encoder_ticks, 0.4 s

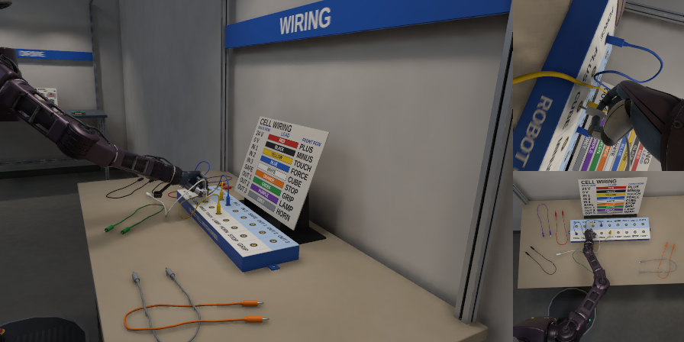R joints 47 33 -73 58 -26 -27 29, 672 -267 75, 63 -61 -47, 70 72 0, 3, tips 15 27 90, 15 47 91, 5 38 52, -9 36 47, -18 35 43. Torso joints 781. Base. Camera 260 -1453 481, 44 86 -25, 90 -44 3
2584,2426,1223,2712,1753,1742,2374,3,15,27,90,15,47,91,5,38,52,-9,36,47,-18,35,43,781,0,0,2048

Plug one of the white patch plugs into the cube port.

2581,2422,1226,2705,1744,1746,2379,0,16,34,87,17,40,87,5,38,52,-9,36,46,-18,35,43,781,0,0,2048
